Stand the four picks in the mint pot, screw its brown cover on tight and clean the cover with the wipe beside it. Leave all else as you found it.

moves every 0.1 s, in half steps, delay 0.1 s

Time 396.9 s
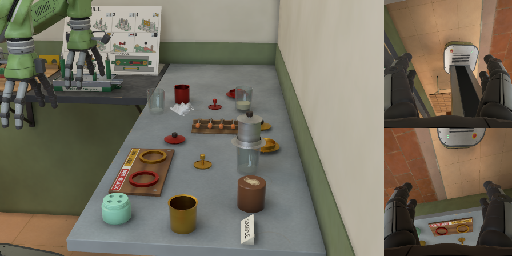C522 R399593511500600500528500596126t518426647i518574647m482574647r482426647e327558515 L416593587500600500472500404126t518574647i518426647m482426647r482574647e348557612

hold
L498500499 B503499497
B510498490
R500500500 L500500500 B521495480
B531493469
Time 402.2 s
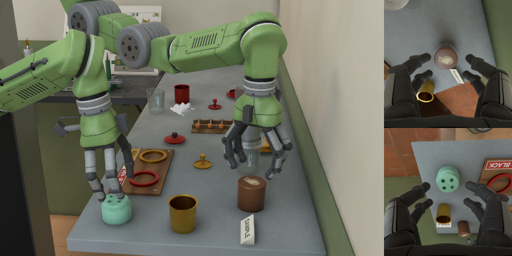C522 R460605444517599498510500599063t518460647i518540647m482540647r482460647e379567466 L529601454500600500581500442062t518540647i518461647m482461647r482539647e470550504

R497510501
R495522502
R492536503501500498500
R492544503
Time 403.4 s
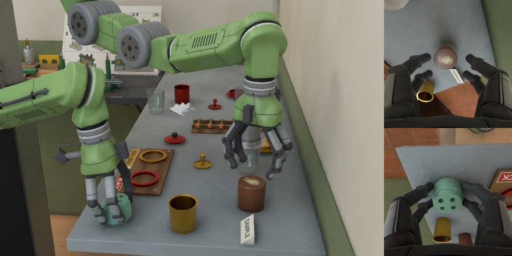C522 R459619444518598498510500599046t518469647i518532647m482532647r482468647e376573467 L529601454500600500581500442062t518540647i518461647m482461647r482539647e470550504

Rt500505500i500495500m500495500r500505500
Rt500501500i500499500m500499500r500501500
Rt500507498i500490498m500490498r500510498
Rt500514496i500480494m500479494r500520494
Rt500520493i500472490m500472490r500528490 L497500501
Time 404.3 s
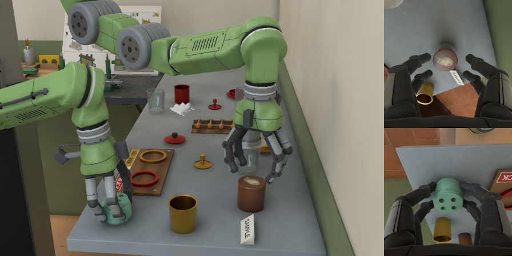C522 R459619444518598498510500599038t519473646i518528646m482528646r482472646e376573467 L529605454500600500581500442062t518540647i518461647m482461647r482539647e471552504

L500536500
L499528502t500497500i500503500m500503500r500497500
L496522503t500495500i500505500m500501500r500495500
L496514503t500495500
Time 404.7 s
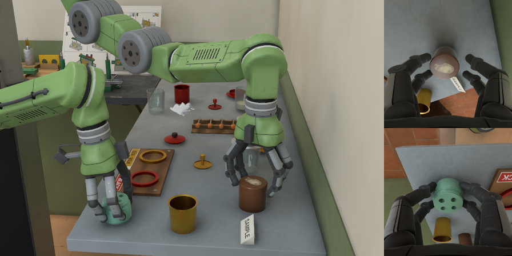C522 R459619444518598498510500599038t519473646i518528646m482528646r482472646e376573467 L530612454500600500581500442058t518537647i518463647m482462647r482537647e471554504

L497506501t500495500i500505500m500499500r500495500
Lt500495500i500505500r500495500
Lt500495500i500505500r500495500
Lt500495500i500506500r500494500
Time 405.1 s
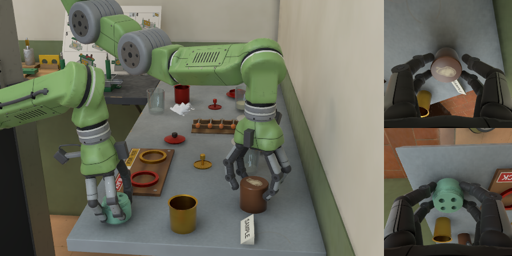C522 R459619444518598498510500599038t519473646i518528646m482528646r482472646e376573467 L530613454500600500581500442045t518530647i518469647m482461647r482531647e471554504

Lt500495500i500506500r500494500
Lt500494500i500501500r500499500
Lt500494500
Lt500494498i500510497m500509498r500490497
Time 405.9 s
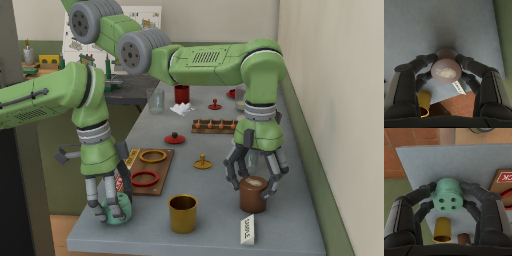C522 R459619444518598498510500599038t519473646i518528646m482528646r482472646e376573467 L530613454500600500581500442030t519520645i518474646m482467646r482528646e470554504

L496496503
hold
Lt499482492
hold
R497492501 L497492501
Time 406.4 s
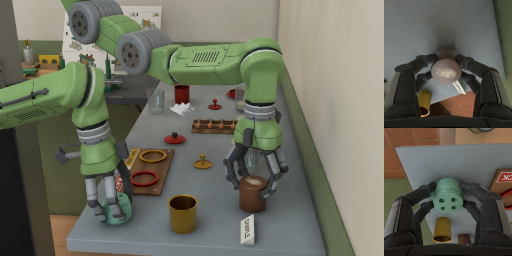C522 R459619444518598498510500599038t519473646i518528646m482528646r482472646e376573467 L530613454500600500581500442030t519520645i518474646m482467646r482528646e470554504

R497484501 L497484501
R497466501 L493468501
R497446501 L482452500
R499438502 L462436500
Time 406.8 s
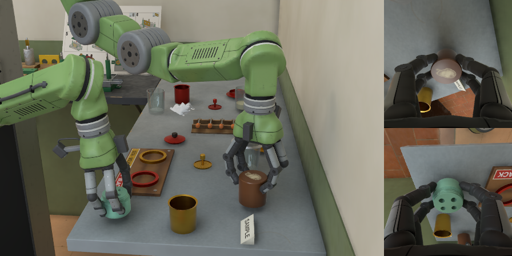C522 R459612444518598498510500599038t519473646i518528646m482528646r482472646e376571467 L528607454500600499581499442030t519520645i518474646m482467646r482528646e469553504

R499448502 L437428502502500501500t500480492i500536484m500534489r500461483
R497466501 L418424501t500477490i500540481m500538486r500457480
L407424501t499474487i500544477m500543482r500454475
R498496499 L405424500t499473486i500546475m500544480r500452473
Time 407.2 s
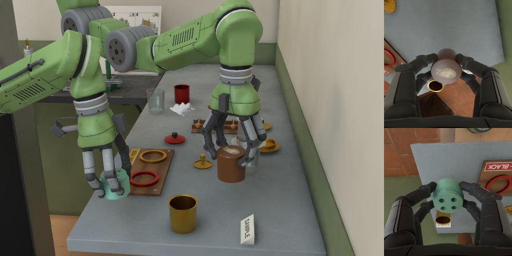C522 R459605444518598498510500599038t519473646i518528646m482528646r482472646e378568467 L513591454501600500581499442029t519520645i518474646m482467646r482527646e460552506

L409426501m500544481
L424440502t499474487r500453475
L444456502
L466474502
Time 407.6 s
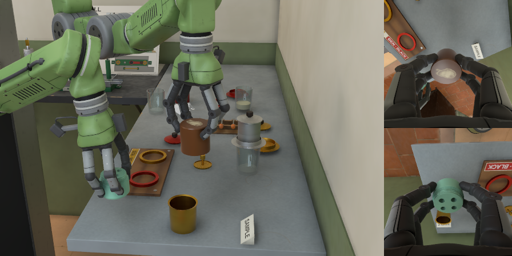C522 R459605444518598499510500599038t519473646i518528646m482528646r482472646e378568467 L497579454501600500581499442029t519519645i518474646m482467646r482527646e451544510

Re503502499 Le487456509
L496498500t499479491i500538482m501537486r500460481
Lt499483493i501533486m501532490r501465485
R496500503 Lm501532490r501463484
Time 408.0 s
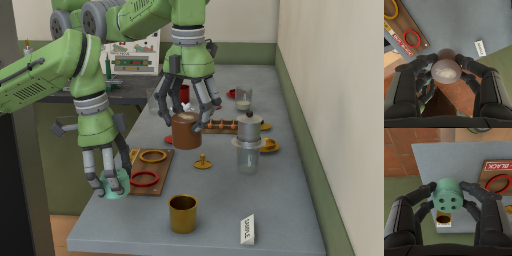C522 R459605444518598498510500599038t519473646i518528646m482528646r482472646e378568467 L496578454500600500581500442029t519520645i518474646m482467646r482528646e449539511

Li501534486m501532490r501463484 B500500502
Li501534486m501532490r501463484 B499500508
Li501534486m501532490r501463484 B499499518
B498498528
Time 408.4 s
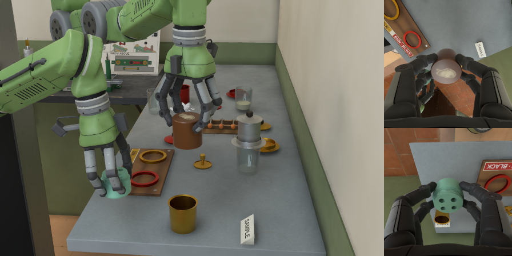C522 R461605447518598499507500600038t519473646i518528646m482528646r482472646e379568467 L498577458500600500583500444030t519520645i518474646m482467646r482527646e449539513

Rt499517494i501474491m501474491r501525491 B497498537
Ri501474491m501474491r501525491 B496497546
Ri501474491m501474491r501525491 B496497554
Ri501474491m501474491r501525492 B496496561
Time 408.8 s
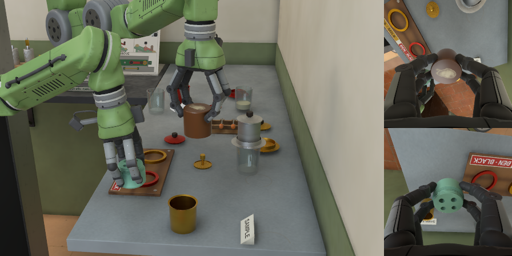C522 R469605461518598502492500600038t519473646i518528646m482528646r482472646e385568468 L504577477500600500590500457030t519520645i518474646m482467646r482527646e448539523

Ri501474491m501474491r501525492 B495496567
Ri501474491m501474491r501525492 B494496573
Ri501474491m501474491r501525492 B494496577
Ri501474491m501474491r501525492 B494495580
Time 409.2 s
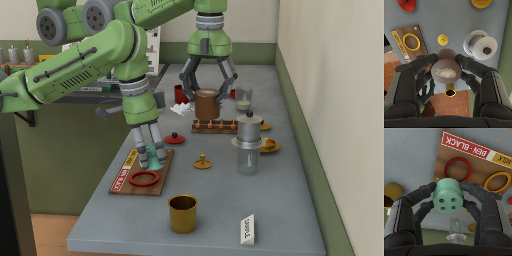C522 R477605480517598505474500597038t519473646i518528646m482528646r482472646e393568473 L508578503500600500597500474030t519520645i518474646m482467646r482527646e444539539

Ri501474491m501474491r501525492 B494494583
Ri501474491m501474491r501525492 B494495584
Ri501474491m501474491r501525492 B494495583
Ri501474491m501474491r501525492 B494495582
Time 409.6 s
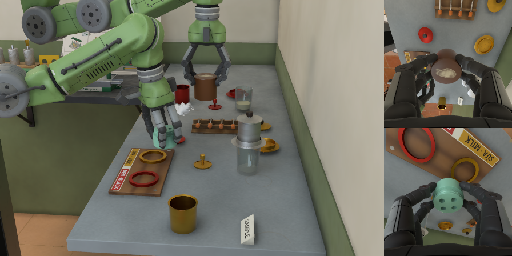C522 R481605507515598509451500587038t519473646i518528646m482528646r482472646e402568479 L505577536500600500600500499030t519520645i518474646m482467646r482527646e435539556

Ri501474491m501474491r501525492 B494495580
Ri501474491m501474491r501525492 Lt499483493i501534486m501532489r501463484 B495496575
Ri502474491m502474491r502525492 B495496571
Ri502474491m502474491r502525492 B495496565
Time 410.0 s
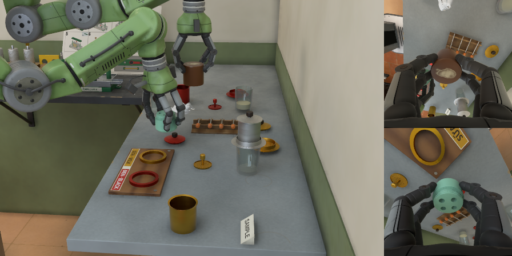C522 R479605533513598512433500574038t519473646i518528646m482528646r482472646e408568487 L496577566500600500598500521030t519520645i518474646m482467646r482527646e423539570

Ri502474491m502474491r502525492 B495496558
Ri502474491m502474491r502525492 B496497551
Ri502474491m502474491r502525492 B497497543
Ri502474491m502474491r502525492 B498498534
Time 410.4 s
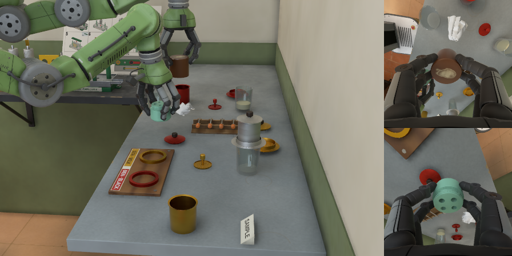C522 R474605549511598514422500563038t519473646i518528646m482528646r482472646e411568493 L486577585500600500593500536030t519520645i518474646m482467646r482527646e413539577

Ri502474491m502474491r502525492 Li501534486m501532489r501463484 B498499525
Ri502474491m502474491r502525492 Li501534486m501532489r501463484 B499500515
Ri502474491m502474491r502525492 Li501534486m501532489r501463484
Ri502474491m502474491r502525492 Li501534486m501532489r501463484
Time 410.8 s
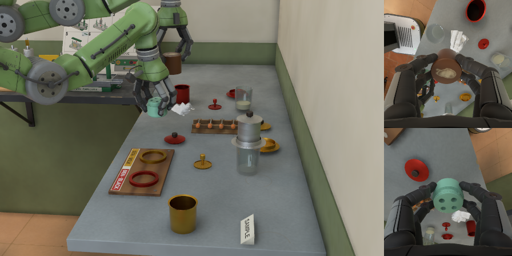C522 R472605554510598514419500559038t519473646i518528646m482528646r482472646e412568496 L482577591500600500591500541030t519520645i518474646m482467646r482527646e410539579

Ri502474491m502474491r502525492 Li501534486m501532489r501463484
Ri502474491m502474491r502525492 Li501534486m501532489r501463484
Ri502474491m502474491r502525492 Li501534486m501532489r501463484
Ri502474491m502474491r502525492 Li501534486m501532489r501463484
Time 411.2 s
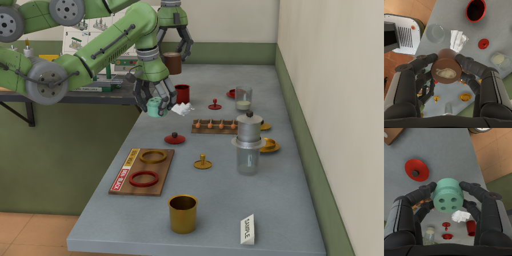C522 R472605554510598514419500559038t519473646i518528646m482528646r482472646e412568495 L482577591500600500591500541030t519520645i518474646m482467646r482527646e410539579

Ri502474491m502474491r502525492 Li501534486m501532489r501463484
Ri502474491m502474491r502525492 Li501534486m501532489r501463484
Ri502474491m502474491r502525492 Li501534486m502532489r501463484
Ri502474491m502474491r502525492 Li501534486m502532489r501463484
Ri502474491m502474491r502525492 Li501534486m502532489r501463484
R502502501500490500500i502474491m502474491r502525492 L499498511500490500500t499483494i502534486m502532489r501463484
R511510505500476500500i502474491m502474491r502525492 L504498529500474500500i502534486m502532489r502463484e511492514
R524522509500452500500i502474491m502474491r502525492 L514498560500448500500i502533486m502532489r502463484e522486528
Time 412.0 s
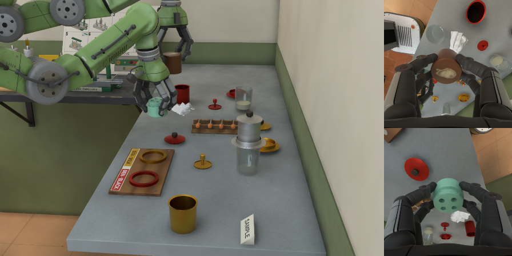C522 R473606555509598515415500552038t519473646i518528646m482528646r482472646e413568496 L483577593500600500588500548030t519520645i518474646m482467646r482528646e411538581

R538534513500426500500i502474491m502474491r502525492e518498508 L523500592500418500500t499483493i502533486m502532489r502463484e531480543
R540538514500422500500i502474491m502474491r502525492 L518500617500398500500t499481492i502535484m502534487r502461482e530486554
R531536514500438500500i502474491m502474491r502525492 L503498625501388498500t499478490i502540481m502539485r501457479
R518532508501462498500i502474491m502474491r502525492 L479498625501384498500t499475488i501543478m502543482r501453475
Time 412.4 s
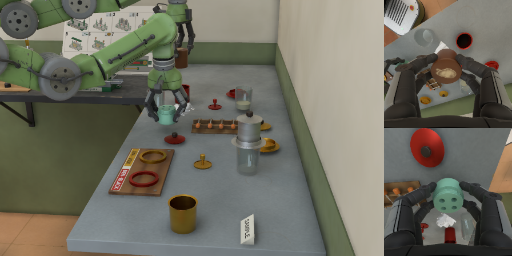C522 R481614558500599517400499505038t519473646i518528646m482528646r482472646e421566500 L487578616499600499537501593030t519520645i518474646m482467646r482527646e416536591

R504526502501484498500t499517495i502475492m502475492r502524493 L457500619503384499500t499474487i501545476m502545480r501452473e492508556
R497518496t500508498i501488497m501488497r501512497 L436512607502386501500i501545476m502545480r501453474e473510547
R497512496t500499500i500500501m500500501r500501500e502504501 L422528591502386501500i501545476m502545480r501453475e462530538
Ri500501500m500501500r500499500 L415546573500388500500i501545476m502544480r501453475
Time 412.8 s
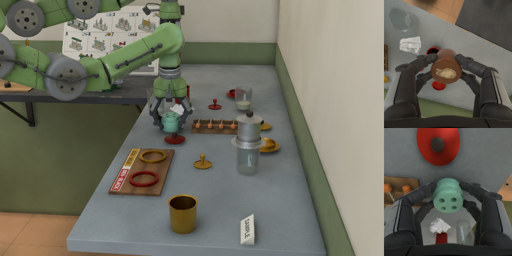C522 R482619558499598517400500497040t519472646i518529647m482529647r482471646e422568500 L475581640500600499455501589029t519520645i518475646m482467646r482527646e411540601

Rt500499500i500501500m500501500r500499500 L413556559500392500500i501544476m502544480r501453475
R499500497t500498500i500501500m500501500r500499500 L425552542502410501500i502544476m502544480r501453475
Rt500497500i500503500m500503500r500497500 L445536527502436501500i502544476m502544480r501453475
Rt500490500i500509500m500509500r500491500 L470518512502466501500i502544476m502544480r502453475
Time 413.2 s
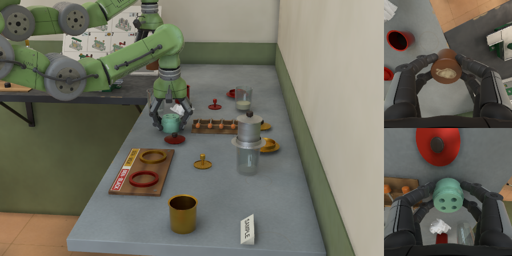C522 R482619558499598517400500498045t519469646i518531647m482531647r482469646e422567500 L460591650501600499410501543029t519520645i518475646m482467645r482527646e402552603

Ri500510500r500490500 L488506503i502544476m502544480r502453475
Ri500506500r500493500 L497500496499498502500t499481492i502537483m502536486r502460482
Rr500498500 Lt499484494i502533486m502532489r502465485
Li502533486m502532489r502463484
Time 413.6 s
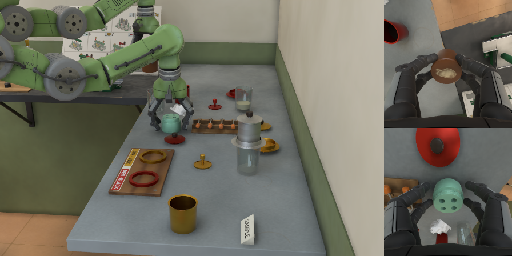C522 R482619558499598517400500498062t519461646i518539647m482539647r482460646e422568500 L458592650500600499407500538029t519520645i518474646m482467646r482528646e401553604

R498494499 Li502533486m502532489r502463483
R498484499 Lt499483493i502533486m502532489r502463484
R497466496 Li502533486m502532489r502463484
R499450497 Li502533486m502532489r502463484
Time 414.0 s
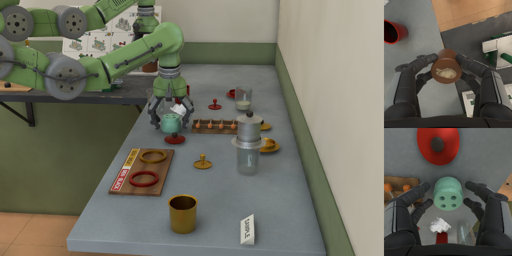C522 R482616558499598517400500498062t519461646i518539647m482539647r482461647e422566500 L458592650500600499408500538030t519520646i518474646m482467646r482528646e401553604

R507440494500502500500 Li502533486m502532489r502463484
R520438490498504499500t500501500i500499500m500499500 Li502533486m502532489r502463484
R546450482498508499500t500506500i500494500m500494500r500506500 Li502533486m502532489r502463484
R570472473497510501500t500512500i500488500m500488500r500512500 Li502533486m502532489r502463484
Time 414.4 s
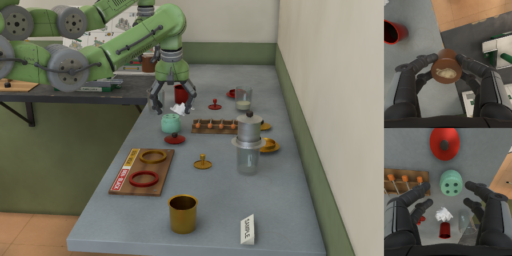C522 R487604557501599517400500501059t519462646i518538647m482538647r482462647e426561502 L458592650500600499408500538030t519520646i518474646m482467646r482528646e401553604

R575502471497512501500t500512500i500488500m500488500r500512500 Li502533486m502532489r502463484
R565528475498510499500t500512500i500488500m500488500r500512500 Li502533486m502532489r502463483
R541542484496508498500t500511500i500488500m500488500r500512500 Li502533486m502532489r502463483
R515540492498506499500t500503499i500494499m500495499r500505499 Li502533486m502532489r502463484
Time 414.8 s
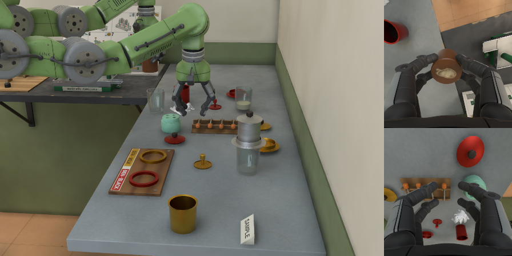C522 R500608552501599514400499508028t519478647i518523647m482523647r482477647e434559503 L458593650500600499408500538030t519520646i518474646m482467646r482528646e401553604

R500526496t500509497i500486495m500486495r500514496 Li502533486m502532489r502463484
R497510496501502498500t500503500i500497500m500497500r500503500 Li502533486m502532489r502463484
Rt500505499i500493498m500492498r500507498 Li502533486m502532489r502463483
Rt500498502i500503502m500503502r500497502 Li502533487m502532489r502463484
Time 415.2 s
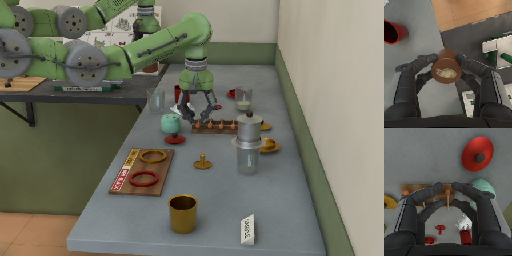C522 R501612552501599514401500510014t519484645i518515645m482515645r482485645e434561503 L458592650500600499408500538030t519520646i518474646m482467646r482528646e401553604

Ri500503501 Li502533487m502532489r502463484
R498504499 Li502533486m502532489r502463484
R498510499i500502501 Li502533486m502532489r502463484
R499516497 Li502533486m502532489r502463484
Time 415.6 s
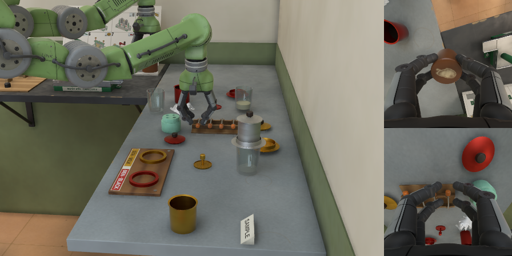C522 R501613552501599514401500510019t519482647i518517646m482517646r482482647e434561503 L458592650500600499408500538030t519520645i518474646m482467646r482528646e401553604

R499522497 Li502533486m502532489r502463484
R499524497 Li502533486m502532489r502463484
R499522497t500501500i500499500r500501500 Li502533486m502532489r502463484
R499516497t500506500i500495500m500496500r500505500 Li502533486m502532489r502463484
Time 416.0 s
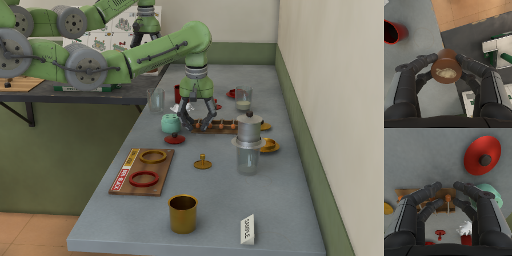C522 R501618552501599514401500510019t519482647i518518647m482517646r482482647e434563503 L458592650500600499408500538030t519520645i518474646m482467646r482528646e401553604

R497512496i500495500 Li502533486m502532489r502463484
Rt500506500i500495500m500495500r500505500 Li502533486m502532489r502463484
R497502496t500506500i500495500m500495500r500505500 Li502533487m502532489r502463484
R498500499t500506500i500495500m500495500r500505500 Li502533487m502532489r502463484
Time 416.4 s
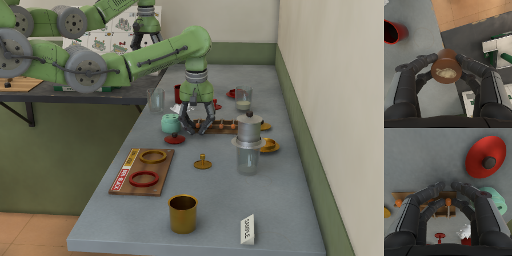C522 R501620552501599514401500510006t519490647i518512647m482513647r482487647e434564502 L458592650500600499408500538030t519520645i518474646m482467646r482528646e401553604

Rt500506500i500494500m500501500r500500499 Li502533486m502532488r502463483
Ri500494500 Li502533486m502532489r502463484
Rt499502499i500497498m500495498r500506498 Li502533486m502532489r502463484
Rt499504497i500494496m500490497r500510497 Li502533487m502532489r502463484
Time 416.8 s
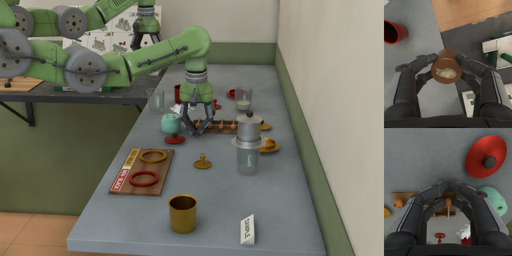C522 R501620552501599514401500510000t519494647i518508647m482513647r482488646e434564503 L458592650500600499408500538030t519520645i518474646m482467646r482528646e401553604

Rt500503498i500496497m500492498r500508498 Li502533487m502532489r502463484
Li502533486m502532489r502463484
R499494497 Li502533486m502532489r502463484
R499488497 Li502533486m502532489r502463484
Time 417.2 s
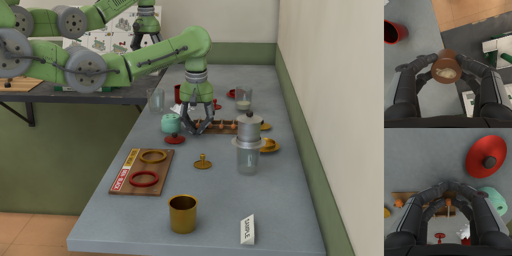C522 R501620552501599514401500510000t519495646i518507646m482512647r482489647e434564503 L458592650500600499408500538030t519520645i518474646m482467646r482528646e401553604

R496474498496496500500 Li502533486m502532488r502463483
R494458499489484499500 Li502533486m502532488r502463483
R491444505479464497500 Li502533487m502532489r502463484
R484438510467440495500 Li502533486m502532489r502463484
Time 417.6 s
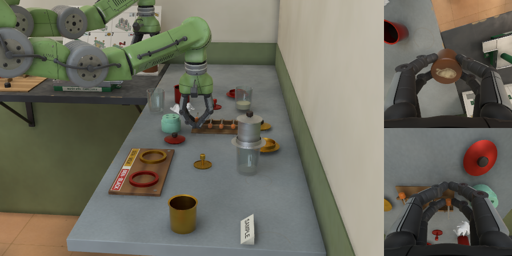C522 R500612552501600507400501497000t519495646i518507646m482512647r482489647e435559505 L458592650500600499408500538030t519520645i518474646m482467645r482528646e401553604

R477434511458424491500 Li502533486m502532489r502463484
R473434511454414485500 Li502533486m502532489r502463484
R473436511453416478500e456454532 Li502533486m503532489r502463484e504502502
R472438509455426470500 Li502533486m503532489r502463484
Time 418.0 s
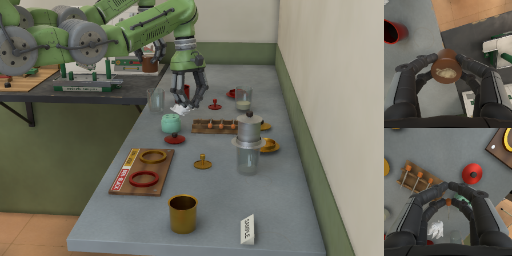C522 R495597554521595476423501437000t519495646i518507646m482512647r482489647e430548513 L458592651500600499408500538030t519520645i518474646m482467645r482528646e401553604

R472448507455446464500 Li502533486m503532489r502463484e499494497
R472464507456468457500 Li503533486m503532489r502463484
R473476510460484454500t500502499 Li503533486m503532489r502463484
R470490512460494453500 Li503533487m503532489r502463484
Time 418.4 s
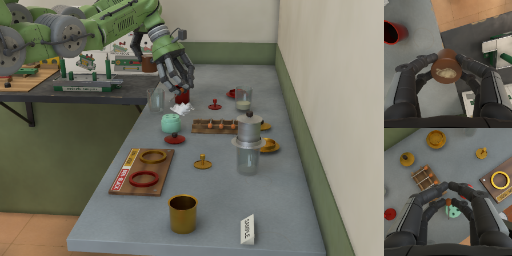C522 R491589556550577460438500422000t519495646i518507646m482512647r482489647e418548516 L458592650500600499408500538030t519520646i518474646m482467645r482528646e401552604

R465500514461498451500 Li503533487m503532489r502463484
R462504515462498449500i500497499 Li503533486m503532489r502463484
R461506513463496452500 Li503533486m503532489r502463484
R463504509465496453500e479530535 Li503533486m503532489r503463484
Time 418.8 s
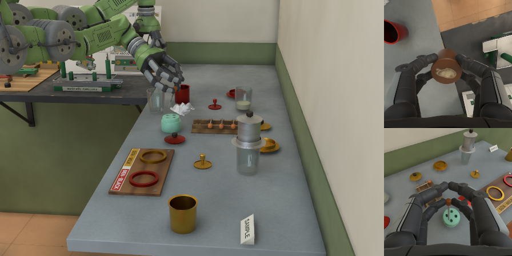C522 R484589559573541445440500420000t519494646i518508646m482512647r482489647e410552522 L458593651500600499408500538030t519520646i518474646m482467645r482528646e401553604

R470504508470498460500 Li503533487m503532489r503463484
R480502506479498470500 Li503533487m503532489r503463484
R488498503488498483500 Li503533486m503532489r503463484
Ri500496499 Li503533486m503532489r503463484
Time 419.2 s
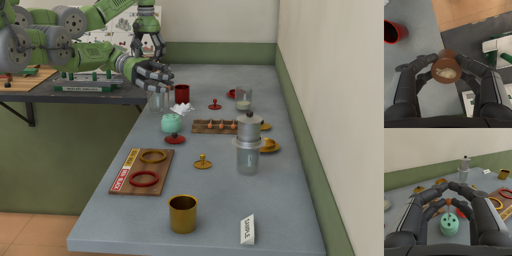C522 R480589561580514442441500419000t519494646i518508646m482512647r482489647e408555527 L458592650500600499408500538030t519520646i518474646m482467645r482528646e401553604

Li503533487m503532489r503463484
Li503533487m503532489r503463484
Rt500503499i500496498e502516501 Li503533487m503532489r503463484
Re502516501 Li503533486m503532489r503463484
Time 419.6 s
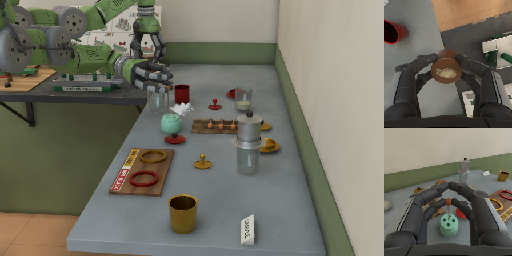C522 R480589561580513442441500419000t519494646i518507646m482512647r482489647e408556527 L458592650500600499408500538030t519520645i518474646m482467645r482528646e401553604

Li503533486m503532489r503463484
Rt500502499 Li503533487m503532489r503463484
R503500499498500499500 Li503533487m503532489r503463484
R507504503496500498500 Li503533486m503532488r503463483
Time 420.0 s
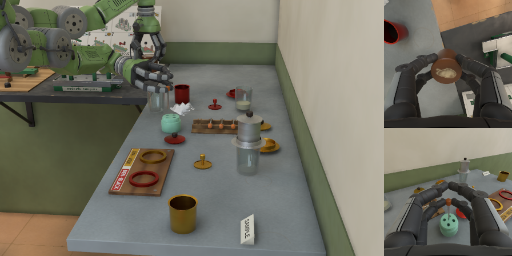C522 R480589561580513441441499419000t519494646i518507646m482512647r482489647e408557527 L458592650500600499408500538030t519520646i518474646m482467645r482528646e401553604

R513510506497500496500 Li503533486m503532488r503463483
R517516506497500496500i500497499 Lt499484494i503533487m503532489r503463484
R514520504496500498500 Li503533487m503532489r503463484
R506524501 Li503533487m503532489r503463484
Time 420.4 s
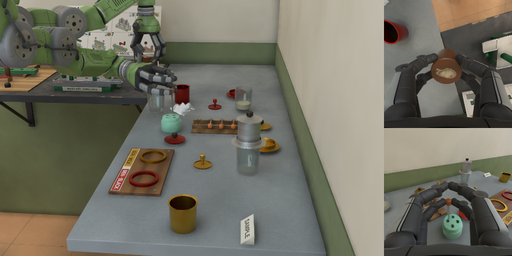C522 R483592562580510441441498420000t519494646i518507646m482512647r482489647e411557531 L458592650500600499408500538030t519520646i518474646m482467645r482528646e401553604

R502528496 Li503533486m503532488r503463483
R500532496 Li503533486m503532488r503463483
R499528497t500501499i500498499m500494498r500506498 Li503533487m503532489r503463484
R497522496t500496500i500503500m500499499r500501499 Li503533486m503532489r503463483
